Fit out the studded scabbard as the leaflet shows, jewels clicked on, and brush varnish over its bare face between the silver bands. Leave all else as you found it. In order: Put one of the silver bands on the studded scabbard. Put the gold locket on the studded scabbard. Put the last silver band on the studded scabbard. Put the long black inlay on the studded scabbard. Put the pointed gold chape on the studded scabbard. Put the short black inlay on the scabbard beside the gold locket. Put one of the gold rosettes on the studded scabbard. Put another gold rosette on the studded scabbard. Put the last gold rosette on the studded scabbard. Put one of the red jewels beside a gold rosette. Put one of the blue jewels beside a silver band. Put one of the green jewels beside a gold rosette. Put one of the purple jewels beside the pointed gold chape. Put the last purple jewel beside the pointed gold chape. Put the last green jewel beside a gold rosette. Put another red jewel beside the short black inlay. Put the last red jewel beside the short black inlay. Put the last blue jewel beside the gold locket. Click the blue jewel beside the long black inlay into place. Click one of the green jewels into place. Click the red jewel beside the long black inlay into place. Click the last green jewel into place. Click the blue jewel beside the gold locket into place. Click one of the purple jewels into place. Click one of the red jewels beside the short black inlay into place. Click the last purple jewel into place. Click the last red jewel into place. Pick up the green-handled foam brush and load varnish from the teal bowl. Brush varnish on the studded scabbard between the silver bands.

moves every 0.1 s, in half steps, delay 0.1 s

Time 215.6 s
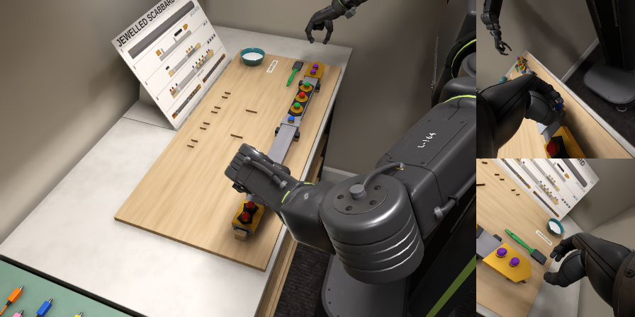C545 R558654536500600500406500535028t512519604i520559605m506560605r491534555l482533550e651584536 L516665385500600500449499414011t513474604i520451606m505449605r492467549l482467545e535588311

L485478510500414500500
L483492511500412500500t502485495i499508497r499499499
L483498513500410500500l500499500
L485498512502410499500
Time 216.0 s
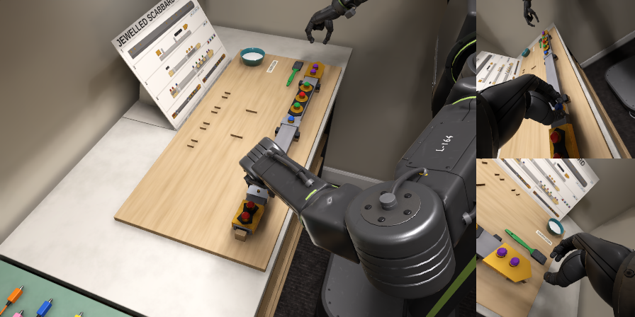C545 R558653536500600500406500535028t512519604i520559605m506560605r491534555l482533550e651585536 L513661387500600498494498400010t512474604i520452606m505449605r492466548l482466543e540585306

L486498514503410501500
L486498514503410501500r500499499
L484498515501410502500
L482498514501410502500
